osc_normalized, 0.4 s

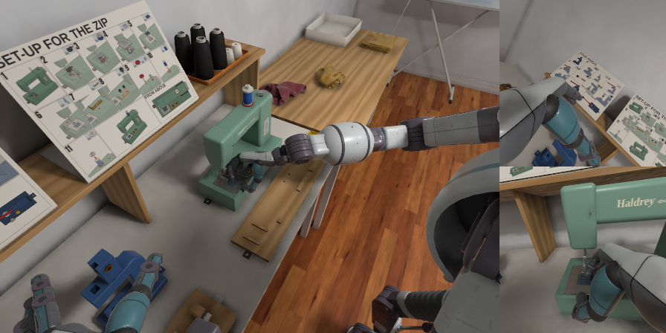R 668 140 74, 4 63 -78, 98 11 14, 24, tips 24 27 134, 26 86 135, 9 56 79. L 420 598 455, 87 -37 -32, -42 -90 -9, 119, tips 21 13 152, 30 -130 154, 6 -130 154. Base. Camera 160 566 850, 50 -48 -72, -68 -73 1

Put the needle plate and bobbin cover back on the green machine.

[0.002, 0.001, -0.011, 0.000, 0.000, 0.000, 0.51, 0.000, 0.000, 0.000, -0.005, 0.022, 0.002, 0.000, 0.000, 0.000, 0.000, 0.000, 0.000, 0.000, 0.000, 0.000, -1.00, 0.000, 0.000, 0.000, 0.000, 0.000, 0.000, 0.000, 0.000, 0.000, 0.000, 0.000, 0.000]
